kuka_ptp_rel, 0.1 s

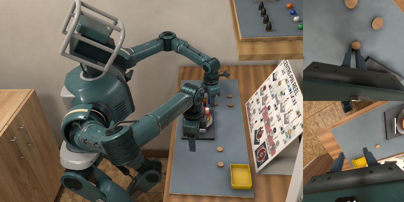R joints 130 42 -116 109 -63 84 68, 413 -178 184, 1 0 -100, 16 99 0, 58. L joints 87 49 -92 98 88 -86 68, 479 238 27, -1 -1 -100, 34 -94 1, 14. Torso joints 291. Base. Camera 452 -965 976, -17 78 -60, 99 13 -11

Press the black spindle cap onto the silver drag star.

L: PTP_REL {A1 0.35, A2 0.04, A3 0.23, A4 0.08, A5 0.28, A6 -0.46, A7 0.02}
L: GRIP(8.3)
